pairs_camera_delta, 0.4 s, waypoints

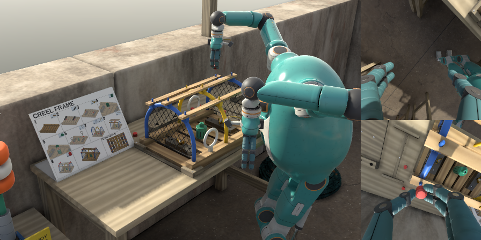R 181 -279 2036, 0 90 43, -31 41 -86, 13, tips 0 -17 145, 12 13 146, -12 13 146. L 223 116 1325, 1 90 43, 16 -43 89, 110, tips 0 65 145, 12 -63 146, -12 -63 147. Base. Camera 955, 0 -90 -44

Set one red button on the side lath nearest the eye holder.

R: position x=+2 y=+34 z=+16 rotation rx=-2.0 ry=-0.4 rz=+0.9 grip=-13 thumb thumb_x=+0 thumb_y=+13 thumb_z=-5 index index_x=+0 index_y=-10 index_z=-4 middle middle_x=+0 middle_y=-13 middle_z=-5 | L: position x=+0 y=+0 z=+0 grip=-1 thumb thumb_x=+0 thumb_y=+0 thumb_z=+0 index index_x=+0 index_y=-1 index_z=+0 middle middle_x=+0 middle_y=+0 middle_z=+0
